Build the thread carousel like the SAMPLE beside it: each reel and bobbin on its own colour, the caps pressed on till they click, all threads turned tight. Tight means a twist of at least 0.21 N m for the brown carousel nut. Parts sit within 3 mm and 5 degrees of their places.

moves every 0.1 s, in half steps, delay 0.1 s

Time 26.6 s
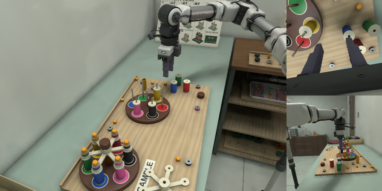C536 R525615445499600499546501589045e604567482

R530548527
R514530512
R505514503
hold
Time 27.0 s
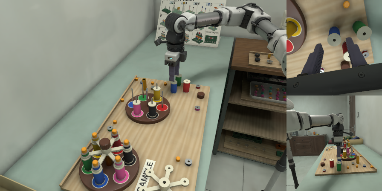C536 R531624449500600499546501589045e614572484

hold
hold
R500506498
R500512498
R500526500
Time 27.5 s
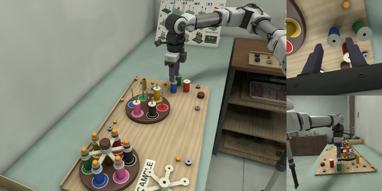C536 R530625449500600499546501589045e614573484

R500536500
R500542500
R500542502
R500530500
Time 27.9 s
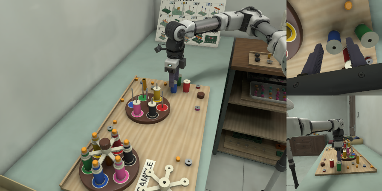C536 R530632449500600499546501589045e614576485

R500516500
R500506500
hold
hold
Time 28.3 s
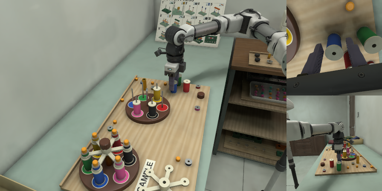C536 R530636449500600499546501589045e614578485

R500500500500500500460
R500500500500500500460
R500500500500500500460
R500500500500500500463
hold
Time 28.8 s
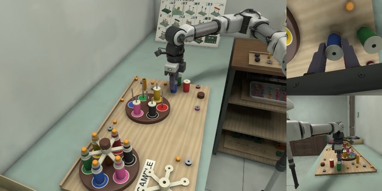C536 R530636449500600499546501589028e614578485

hold
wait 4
R500486500
R498468498
R489438494
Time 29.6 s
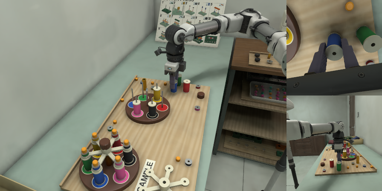C536 R530634449500600499546501589028e614578485

R477416486
R459410477
R445418468
R432432462
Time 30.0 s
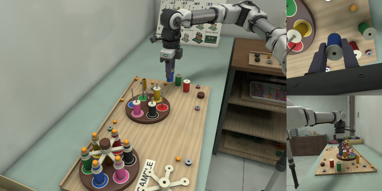C536 R524617446500600499546501589028e608569483

R423446458
R414468453500500502500
R409486450
R407498448
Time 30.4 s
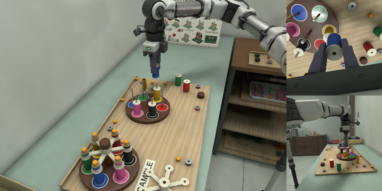C536 R508607437500600499546500589028e590562477

R409500450
R418502456
R432504464
R457506480
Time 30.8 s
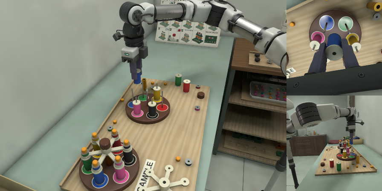C536 R490608427501600499546500589028e572561467

R482508491
R496506499
hold
hold
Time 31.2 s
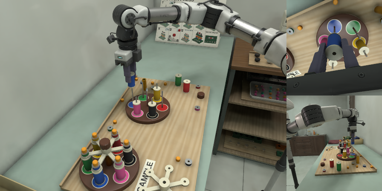C536 R486609424500600500546500589028e567562463

R500500500
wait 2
R500502500
R502506502
R502514502
R500518502498500500500
R500520500
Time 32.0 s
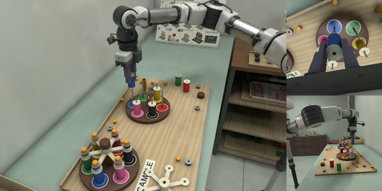C536 R486610425500600500546500589028e567563463

R500522500
R500530500
R500538500
R500550502
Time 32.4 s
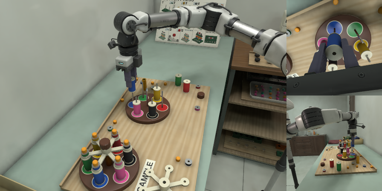C536 R486615424500600499546501589028e567566464

R500558500
R500560500
R500552500
R500534502
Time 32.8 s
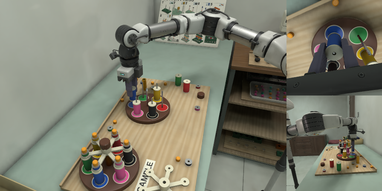C536 R486627424500600499546501589028e567571465

R500518500500500500514
R500508500
hold
hold
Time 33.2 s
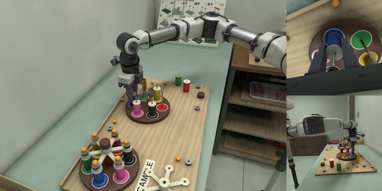C536 R486632425500600499546501589028e567574466

hold
hold
hold
hold
R500486500
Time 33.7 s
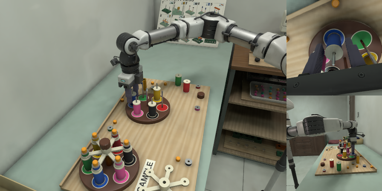C536 R486632425500600499546501589042e567574466

R500468500500500500503
R506436501
R517418505
R542424517
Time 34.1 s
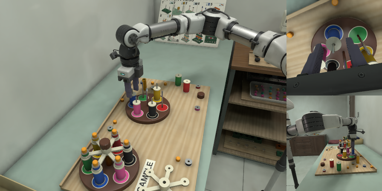C536 R487623425500600499546501589045e568570466

R566450528
R586476537
R595492539
R599502540502500498500e590508544
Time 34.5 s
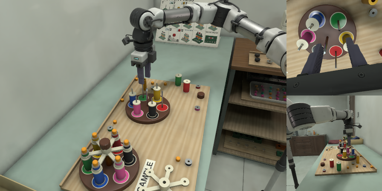C536 R501613431499600499546501589045e579564472

R599502540
R600502542
R598504543
R597510541
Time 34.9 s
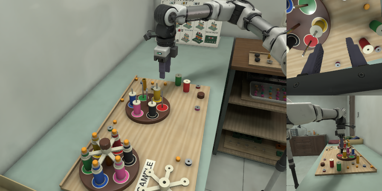C536 R522613440499600500546501589045e599565481

R595516539
R586536535
R568554528
R542550517
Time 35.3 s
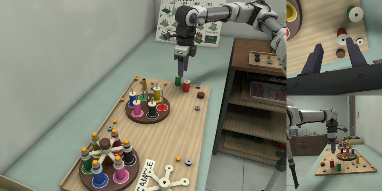C536 R541618448499600499546501589045e621569484

R520532508
R507516503
hold
R498502500
